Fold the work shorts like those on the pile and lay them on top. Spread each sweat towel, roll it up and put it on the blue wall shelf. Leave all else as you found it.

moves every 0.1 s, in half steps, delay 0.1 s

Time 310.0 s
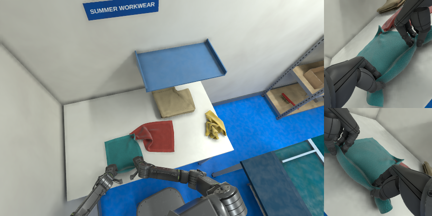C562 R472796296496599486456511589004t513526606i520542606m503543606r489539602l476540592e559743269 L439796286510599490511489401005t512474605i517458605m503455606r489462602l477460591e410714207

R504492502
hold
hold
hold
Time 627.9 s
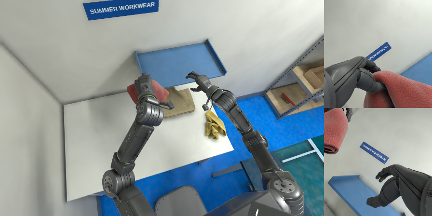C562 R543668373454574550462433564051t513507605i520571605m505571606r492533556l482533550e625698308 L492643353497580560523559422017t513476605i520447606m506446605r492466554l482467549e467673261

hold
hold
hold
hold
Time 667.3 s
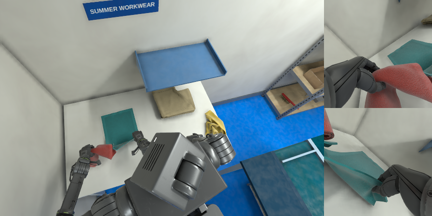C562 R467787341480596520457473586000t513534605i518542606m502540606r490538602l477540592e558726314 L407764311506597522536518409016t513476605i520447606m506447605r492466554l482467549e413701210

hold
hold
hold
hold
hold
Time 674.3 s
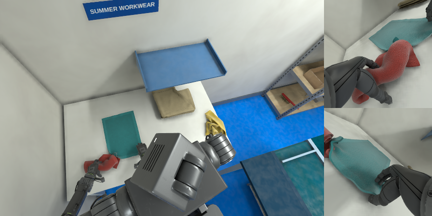C562 R475799321486598511464484592036t512512604i518561605m504561605r489561602l477563592e559730301 L412798289514599504524500403077t513504605i520417606m505412604r492466555l483467550e413702212

R512494477494500498500t501505500 L502488500m500504501
R516492469494500498500e514500497 L504478498
R516486465496496498500t500502500 L504462498
R514480467496494498500 L504450498
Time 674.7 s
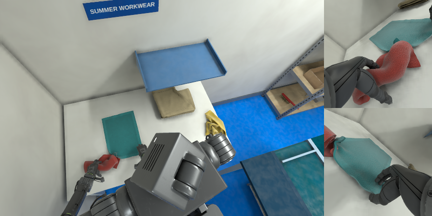C562 R477798317488599507463489592031t513517604i518561605m504561605r489561602l477563592e562730300 L412796289514599504524500403075t513504605i520417606m505416606r492466555l483467550e413701211

R510472469496492498500 L500442498500502500500
R508468475498492498500 L496440496500504500500
R507464479498492500500 L489442493500504500500
R505462484498492500500 L483448489500506500500
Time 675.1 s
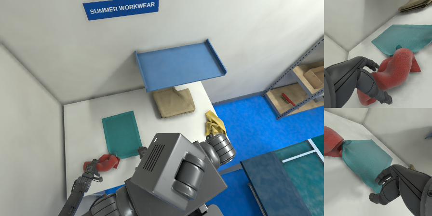C562 R478794312489599505459491591031t513517604i518561605m504561605r489561602l477563592e565729300 L412786289514599503523500403075t513504605i520417606m505417606r492466555l483467550e409694208

R503464488498494500500 L481456489
R501472492500494500500 L481466489
R502482496 L489478493500502500500
hold
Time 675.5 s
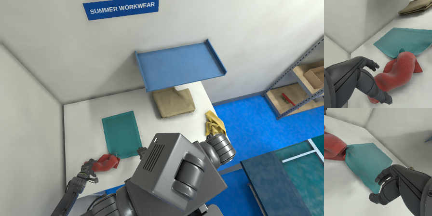C562 R478789310488599504456491589031t513517604i518561605m504561605r489561602l477563592e567729301 L408780287514599503520500402075t513504605i520417606m505417606r492466555l483467550e405687207

R502496500
hold
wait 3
R502500500 L502500500
L502500502
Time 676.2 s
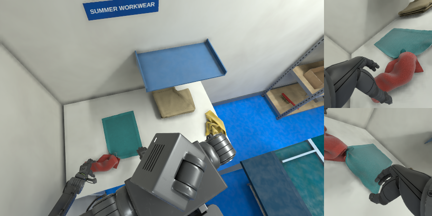C562 R478788310488599504455491589031t513517604i518561605m504561605r489561602l477563592e567729301 L408779287514599503520500402075t513504605i520417606m505417606r492466555l483467550e405687207

hold
L502498500
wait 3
Lt500501500i499498500m500499500r500501504l500501501
Lt500504499i498496499m499497500r499498523l501502512
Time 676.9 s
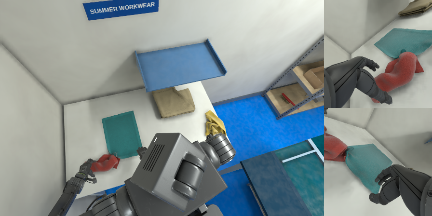C562 R478788310488599504455491589031t513517604i518561605m504561605r489561602l477563592e567729301 L408779287514599503520500402075t513505605i520417606m505417606r492467555l483467550e405687207

Lt500505499i498495499m499495500r496477543l499493531
Lt500505499m499495500r497448540l495466539
Li499497499r498449522l493448524
Lr501470504l495457505
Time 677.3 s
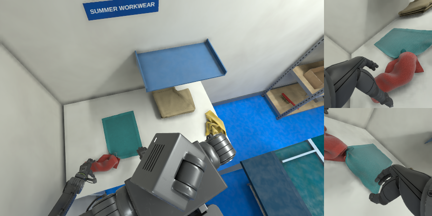C562 R478788310488599504455491589031t513517604i518561605m504561605r489561602l477563592e567729301 L408779287514599503520500402081t513510603i518412605m504412606r488433603l480449589e405687207

Lr501487499l499478495
Lr501493499l500491496
R500496506t500494500i500506500m500506500r500506500l500506500 L505496508t500490501i500505501m500505499r500505499l500513503
R499490518 L507492520t500485501i500511501m500511499r500511499
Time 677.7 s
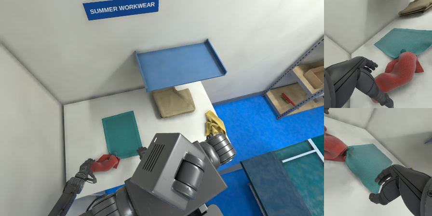C562 R478788310488599504455491589031t513517604i518561605m504561605r489561602l477563592e567729301 L408779287514599503520500402081t513510603i518411604m504411606r490411603l477415587e405687207

R497482536498500500500 L513486539500500502500t500485501i500513501m500511500r500511500
R494474555498500498500t500498500e497492538 L516480561t500488500i500511500m500513500r500511500
R493470567498498498500 L519476575t500494500i500511500m500512500r500511500
R491466575498498498500 L522474583500500502500t500494500i500504500m500505500r500505500
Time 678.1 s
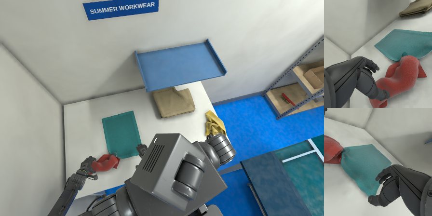C562 R477785316489599503455492589042t512512604i518567605m504567605r489567602l477568592e567728306 L409777294513599503520500402054t513493605i518427606m504426605r490427602l476431591e405690211

R490464577 L524472584i500504500m500505500r500504500
R490462577498500500500 L524472584500498504500t500497500i500501500m500501500
R489462575498500500500 L524472582t500488498i500507499m500504499e506534556
R491462575498498498500 L524472582t500499500i500501500m500501500
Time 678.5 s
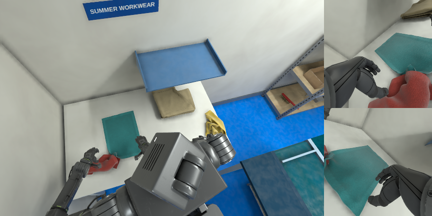C562 R475779329489599502455493589043t512512604i518567605m504567605r489567602l477569592e566726313 L413773308512599503520500402044t513488605i518432606m504432605r490432602l476431591e407697219

R491464575498498498500e490480551 L524472584500500502500t500502500i500501500
R492464577e490478551 L524472584500500502500i500498500
R490464577498500500500 L522472585500500504500
R490462577498498500500 L522472585
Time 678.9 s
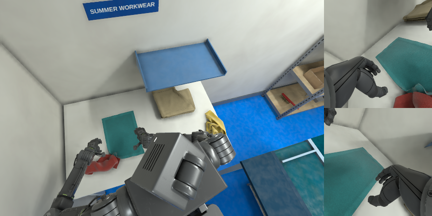C562 R473774342490600501454495589043t512512604i518567605m504567605r489567602l477569592e564723321 L416769323511599502521500402042t513487604i518433605m504433605r490433602l476431591e408701229

R490462577498498500500 L524470584
R491462575498498498500 L524470582500498502500
R491462575 L524472582
R491464575498500498500 L524472584500498504500
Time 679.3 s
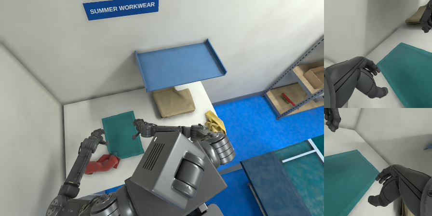C562 R471768354491600499453497588043t512512604i518567605m504567605r489567602l477569592e562719328 L420764337510599502521500402042t513488604i518433605m504433605r490433602l476431591e411705241

R490462577498500500500e481470543 L522472585
R490464577498498500500 L524472584
R490462577498498500500 L522472583500500502500
R489462575 L524472582498500504500
